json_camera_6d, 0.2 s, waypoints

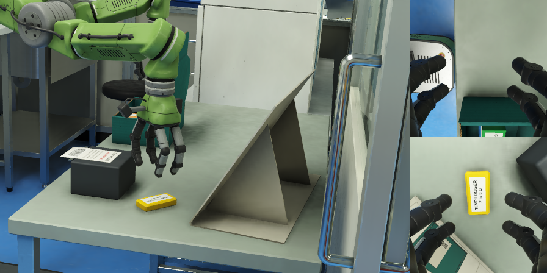R -101 56 1361, -7 96 29, -60 -27 75, 57, tips 18 -36 146, 18 36 146, -18 36 147, -18 -37 146. L -159 -192 2095, -6 96 28, 99 10 -13, 71, tips 18 43 146, 18 -43 147, -18 -43 147, -18 43 147. Base. Camera 1342, 6 -96 -29
{"right": {"position": [-0.101, 0.056, 1.361], "rotation": [-0.794, 0.122, -0.595, -0.604, -0.268, 0.751], "gripper": 0.057, "thumb": [0.018, -0.036, 0.146], "index": [0.018, 0.036, 0.146], "middle": [-0.018, 0.036, 0.147], "ring": [-0.018, -0.037, 0.146]}, "left": {"position": [-0.159, -0.192, 2.095], "rotation": [0.151, -0.273, 0.950, 0.987, 0.101, -0.128], "gripper": 0.071, "thumb": [0.018, 0.043, 0.146], "index": [0.018, -0.043, 0.147], "middle": [-0.018, -0.043, 0.147], "ring": [-0.018, 0.043, 0.147]}, "base": [0.000, 0.000, 0.000]}

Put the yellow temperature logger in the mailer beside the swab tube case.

{"right": {"position": [-0.099, 0.094, 1.375], "rotation": [-0.795, 0.126, -0.593, -0.603, -0.264, 0.753], "gripper": 0.057, "thumb": [0.018, -0.036, 0.146], "index": [0.018, 0.037, 0.146], "middle": [-0.018, 0.037, 0.147], "ring": [-0.018, -0.037, 0.146]}, "left": {"position": [-0.158, -0.192, 2.095], "rotation": [0.152, -0.273, 0.950, 0.987, 0.101, -0.128], "gripper": 0.071, "thumb": [0.018, 0.044, 0.146], "index": [0.018, -0.044, 0.147], "middle": [-0.018, -0.044, 0.147], "ring": [-0.018, 0.043, 0.147]}, "base": [0.000, 0.000, 0.000]}
